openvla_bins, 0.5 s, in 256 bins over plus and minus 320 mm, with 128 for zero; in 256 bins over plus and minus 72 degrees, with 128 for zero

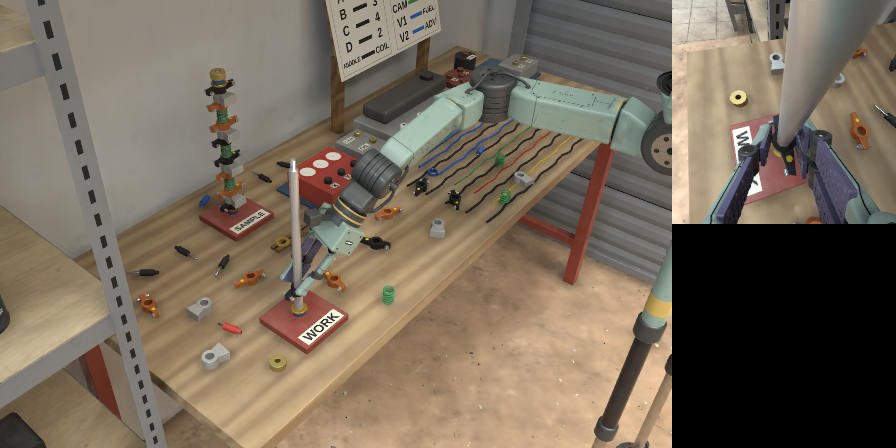R -68 105 1270, -57 79 23, -53 -57 63, 27. Base. Camera 1674, 0 -79 -61

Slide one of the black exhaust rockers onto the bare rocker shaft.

128 137 135 128 128 128 49 128 128 128
